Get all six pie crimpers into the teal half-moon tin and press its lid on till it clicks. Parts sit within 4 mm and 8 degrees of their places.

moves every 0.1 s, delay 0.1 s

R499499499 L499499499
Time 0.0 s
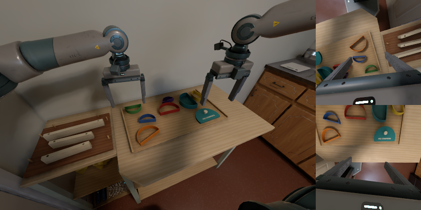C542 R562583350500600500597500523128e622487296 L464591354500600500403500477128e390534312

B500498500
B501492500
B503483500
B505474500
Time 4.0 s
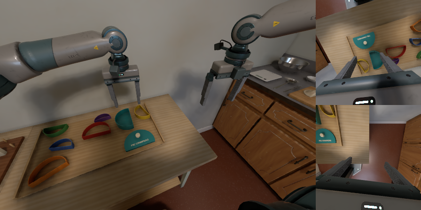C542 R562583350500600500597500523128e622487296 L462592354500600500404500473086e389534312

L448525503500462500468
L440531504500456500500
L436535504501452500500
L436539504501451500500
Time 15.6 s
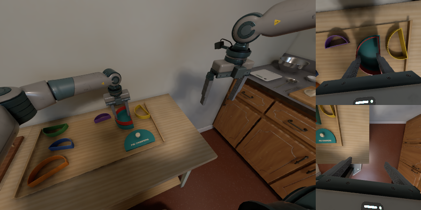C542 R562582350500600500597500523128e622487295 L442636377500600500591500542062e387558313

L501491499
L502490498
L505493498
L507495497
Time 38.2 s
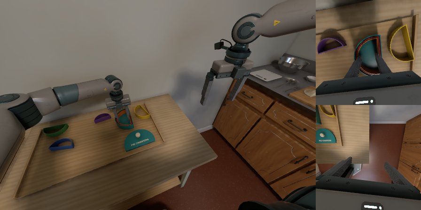C542 R562583350500600500597500523128e622487296 L442645378500600500593500536052e388564313

hold
hold
L500499499500500500490
L500499499500500500490
hold
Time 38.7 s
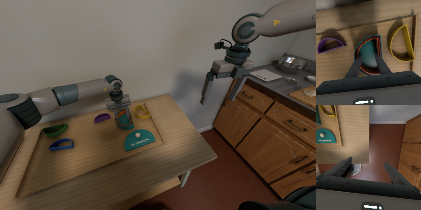C542 R562583350500600500597500523128e622487296 L442645378500600500593500536042e388564313

hold
L499497499
L499493499
L500486500500500500497
L503475501500499500497
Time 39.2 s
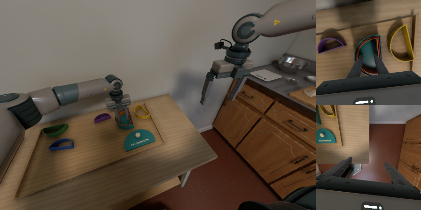C542 R562583350500600500597500523128e622487295 L442644378500600500593500536042e388564313

L512469506500496500490
L529470516500490500500
L547479527500485500500
L560490535500481500500
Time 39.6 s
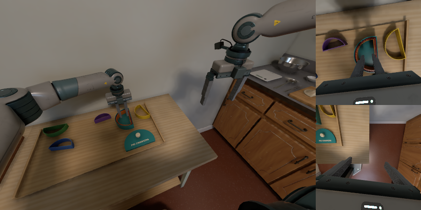C542 R562583350500600500597500523128e622487296 L447635381500600500591500542029e396559317

L560498534500481500500
L546502526501485500500
L527501515501491500500
L511500506
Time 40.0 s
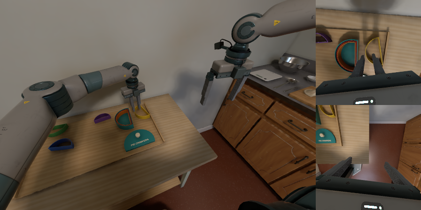C542 R561583350500600500597500523128e621487295 L465634392500600499581501559029e416560323

L503499501501498500500
hold
hold
hold
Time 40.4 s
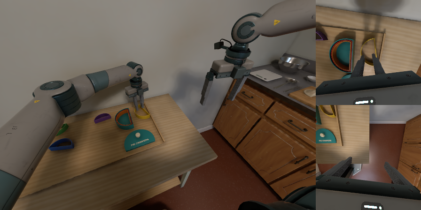C542 R561583350500600500597500523128e622487296 L467634393500600500579500561029e418560324

hold
L499506499
L498514499
L499523498
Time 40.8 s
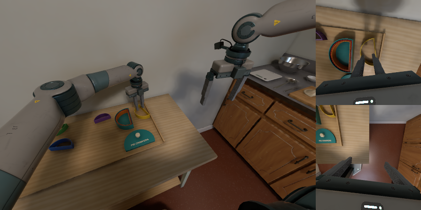C542 R561583350500600500597500523128e622487295 L467635393500600500579500561029e418561324

L500527498
L500525498
L499519499
L499510499
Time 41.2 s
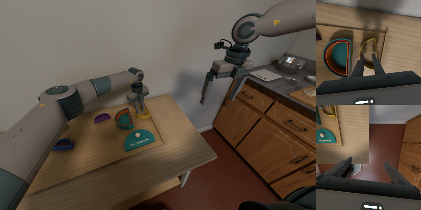C542 R561583350500600500597500523128e622487295 L467643393500600499579500561029e419565323

L499505498500500500518
hold
L499498498
L499494498
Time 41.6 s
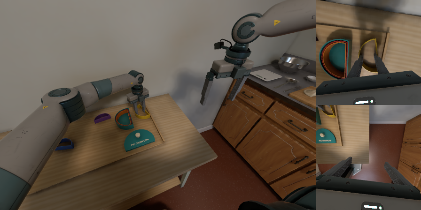C542 R561583350500600500597500523128e622487295 L467646393500600500579500561043e419566323

L499488499
L498475498
L495465496500502500500
L481465487500506500500
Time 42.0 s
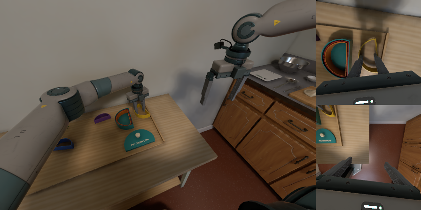C542 R561583350500600500597500523128e622487295 L467641393500600499579500561043e418563323

L464473477500512500500
L444489464500517500500
L435499458500521499500
L443505463500518499500
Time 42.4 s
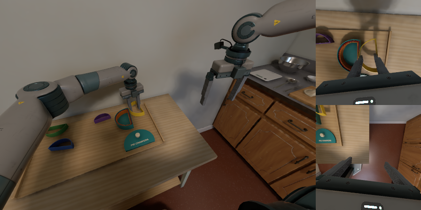C542 R561583350499600500597500523128e621487295 L455633385499600500587500550043e397559318

L461505473499513499500
L480503485499507500500
hold
hold
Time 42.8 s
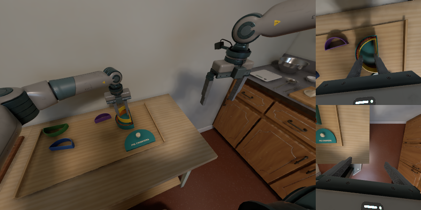C542 R562582350500600500597500523128e623487296 L443635378501600500593499537043e388559313

hold
hold
hold
hold
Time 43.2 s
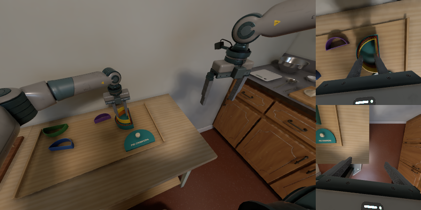C542 R562583350500600500597500523128e622487295 L442635377500600500593500536043e387559312

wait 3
L499500498
L499502498
L499504498
L499505498
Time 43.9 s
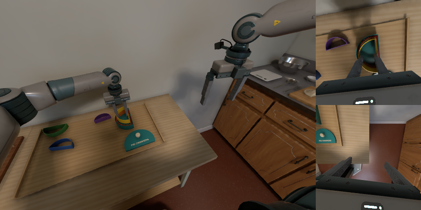C542 R562583350500600500597500523128e622487296 L442636377500600500593500536043e387560312

L499506499
L499506499
L500506499
L500506498
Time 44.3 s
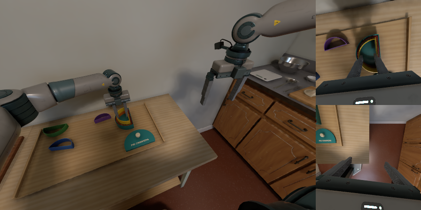C542 R562583350500600500597500523128e622487295 L442638377500600500593500536043e387561312

L500506498
L499507498
L499507499
L499507499
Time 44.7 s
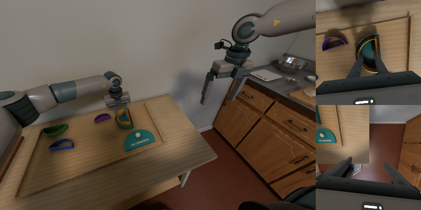C542 R562583350500600500597500523128e622487295 L442640377500600500593500536043e387563312

L499506499
L499506499
L499506499
L500506499
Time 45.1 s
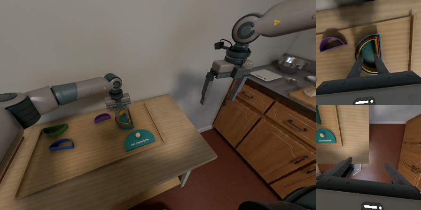C542 R562583350500600500597500523128e622487295 L442643377500600500593500536043e387564312

L500506499
L500506499
L499505498
L499499499
